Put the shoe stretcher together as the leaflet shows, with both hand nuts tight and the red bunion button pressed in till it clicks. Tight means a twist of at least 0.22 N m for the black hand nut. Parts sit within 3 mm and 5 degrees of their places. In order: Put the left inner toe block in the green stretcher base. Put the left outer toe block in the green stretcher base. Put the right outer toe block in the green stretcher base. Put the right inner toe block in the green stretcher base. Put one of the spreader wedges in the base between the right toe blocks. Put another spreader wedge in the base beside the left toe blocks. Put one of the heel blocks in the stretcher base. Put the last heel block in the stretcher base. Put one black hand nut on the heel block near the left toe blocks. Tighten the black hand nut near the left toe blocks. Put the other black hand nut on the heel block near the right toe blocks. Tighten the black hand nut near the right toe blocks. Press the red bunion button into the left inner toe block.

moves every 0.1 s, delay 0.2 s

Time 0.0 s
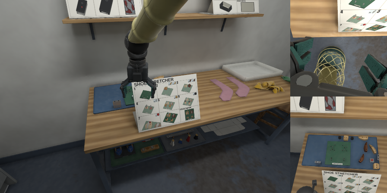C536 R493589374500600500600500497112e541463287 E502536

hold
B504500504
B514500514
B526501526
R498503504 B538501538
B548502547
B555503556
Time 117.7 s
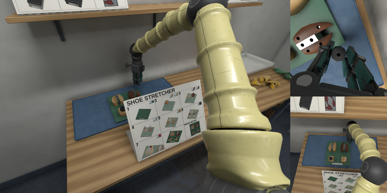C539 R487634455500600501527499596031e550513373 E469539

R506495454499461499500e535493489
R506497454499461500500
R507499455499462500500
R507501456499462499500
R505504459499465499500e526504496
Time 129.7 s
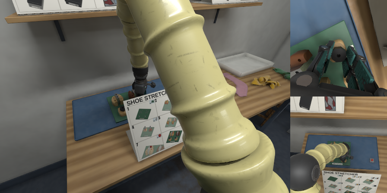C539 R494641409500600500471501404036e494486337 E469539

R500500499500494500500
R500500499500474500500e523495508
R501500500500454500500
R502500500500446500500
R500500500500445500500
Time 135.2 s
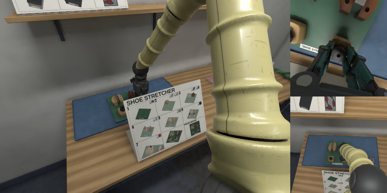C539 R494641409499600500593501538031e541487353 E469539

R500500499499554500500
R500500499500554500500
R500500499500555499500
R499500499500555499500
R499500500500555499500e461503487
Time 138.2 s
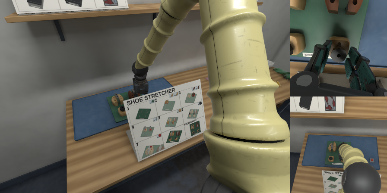C539 R494641409500600500595500533043e540487353 E469539

R500500499499446500500
R500500499499446500500e541522515
R500500500500445500500
R500500500500445500500
R499500499500445500500e533525510
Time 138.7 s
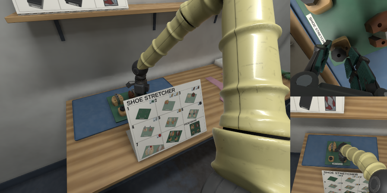C539 R494641408500600500518500598043e562496360 E469539

R499500499499445500500
R500500500499446500500
R500500500500446500500e524522507
R499500499500446500500
R499500499500447500500
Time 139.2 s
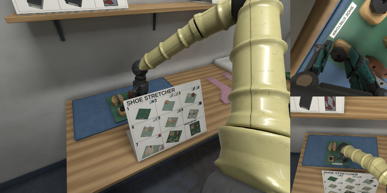C539 R494641409500600500423500564043e578509366 E469539

R500500500499448500500e518519505
R500500499499448500500
R500500500500460500500
R499500499500481500500
hold
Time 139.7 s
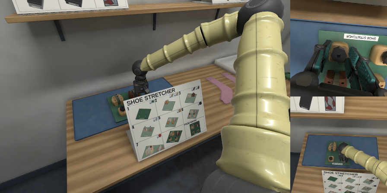C539 R494641408500600500405500468043e588520369 E469539

hold
hold
R500500500500500500460
R500499500500500500460
R500499500500500500460
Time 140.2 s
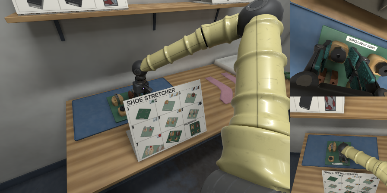C539 R494641408500600500412500453043e589521369 E469539

R500500500500500500469
hold
hold
R500500500500512500500e500499500
R500500500500533500500
R500500500501548500500e489485496
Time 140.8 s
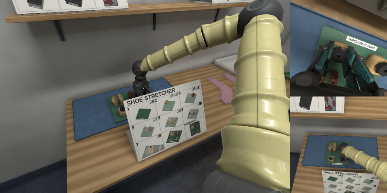C539 R494641409500600500412500453031e589521369 E469539

R500500500501552500500
R500500500501553500500
R500500500501554500500e481479494
R500500500501555500500
R500500500501555500500
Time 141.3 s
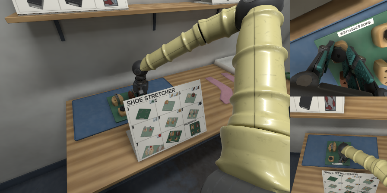C539 R494641409500600500406500534031e583513367 E469539

R500500500500555500500e473477491
R500500500500555499500e471477490
R500500500500555499500
R500500500500555499500e464477489
R500500500500555499500
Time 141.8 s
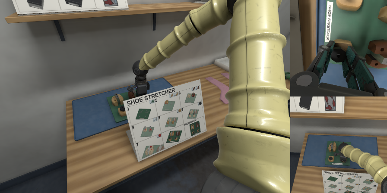C539 R494641409499600500483500599031e570501363 E469539

R500500499500555499500e460479487
R500500499500555499500
R500500499500555499500
R500499499499555499500e459487487
R500499499499555499500
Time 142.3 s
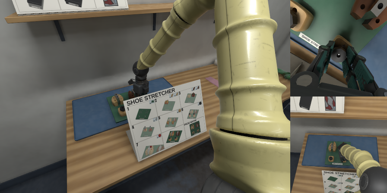C539 R494641409499600500578501563031e549490356 E469539

R500499499500554499500
R500499499500554499500e460494487
R499499499500555499500
R500499499499555499500
R499499499499555499500
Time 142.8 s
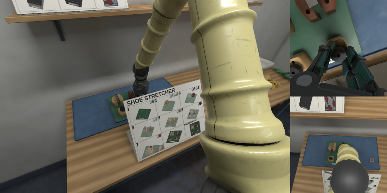C539 R494642409499600500593501464031e528484349 E469539

R499499500500554499500e460501487
R499499500499554499500
R499499500499554499500
R499499500499546499500
R499499500500525499500
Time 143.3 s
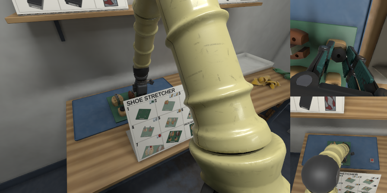C539 R494642409499600500514500401031e507484342 E469539

hold
hold
R499499500500499500512
hold
hold
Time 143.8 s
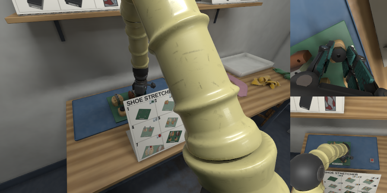C539 R494642409500600500471500404031e497486339 E469539

hold
R500500500500498500500
R500500499500481500500
R501500499500458500500e531495510
R501500500500447500500
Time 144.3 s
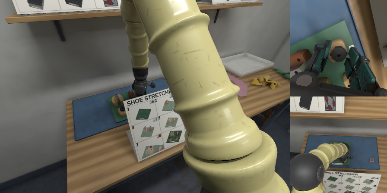C539 R494642409500600500472500404043e497486339 E469539

R501500500500445500500e540497514
R499500500500444500500
R499499500500444500500
R500499500500445500500
R500500499500445500500e541504514
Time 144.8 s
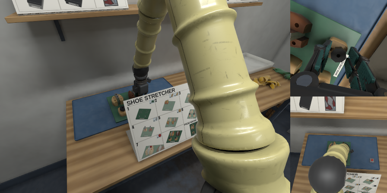C539 R494642409500600500562500422043e517484345 E469539

R500500499500445500500
R500500500500445500500
R500500500500445500500
R500500500500445500500e542514514
R500500499500445500500
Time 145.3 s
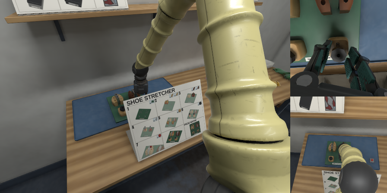C539 R494642409500600500599500517043e538486353 E469539

R500500500500445500500
R499500500499445500500e540521514
R499500499499444500500
R500500500500445500500e536523512
R500500500500445500500
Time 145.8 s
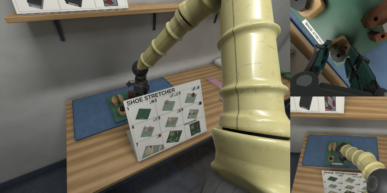C539 R494641409500600500533500595043e560495360 E469539

R500500499500445500500
R499500499500445500500e528524509
R499499499500445500500
R500500500499447500500
R500500500500464500500
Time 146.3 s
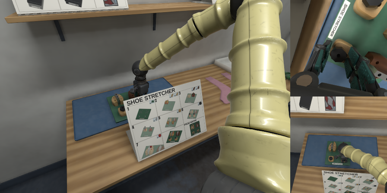C539 R494641409500600500433500574043e578508366 E469539

R499500499500485500500
hold
hold
R500500500500501501460
R500500500500500501460e504503500
